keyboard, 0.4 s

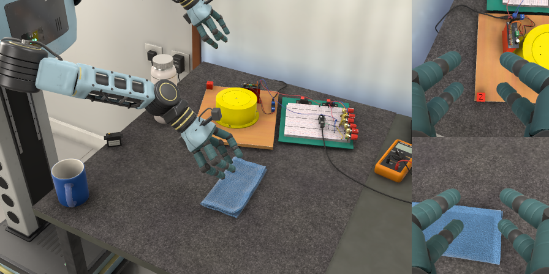R 53 751 895, 70 66 -27, -35 -1 -94, 38, tips 19 -27 131, 19 27 131, -19 27 131, -19 -27 131. L 44 678 1417, 62 78 -9, -14 0 -99, 37, tips 19 26 131, 19 -27 131, -19 -27 131, -19 26 131. Camera 1627, 0 60 80, 100 0 0

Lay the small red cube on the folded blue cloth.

R> a89 f8 w67 q9 j3 L> a9 f46 j1
